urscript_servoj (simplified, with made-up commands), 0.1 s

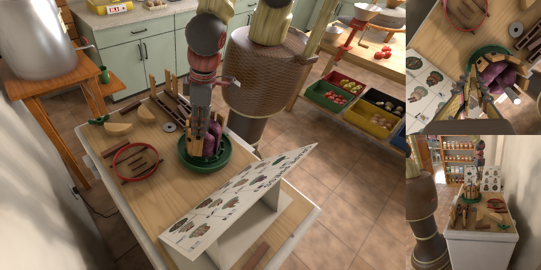R joints -33 19 36 84 0 40 66, 523 317 219, 0 -1 -100, -54 -84 1, 11. Torso joints 402. Base. Camera 746 710 674, -35 -58 -73, -89 46 6
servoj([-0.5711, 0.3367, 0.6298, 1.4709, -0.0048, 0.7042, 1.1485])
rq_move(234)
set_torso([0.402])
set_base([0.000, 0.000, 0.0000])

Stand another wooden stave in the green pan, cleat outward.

servoj([-0.5864, 0.3299, 0.6479, 1.4919, -0.0060, 0.6720, 1.2989])
rq_move(253)
set_base([0.000, 0.000, 0.0002])
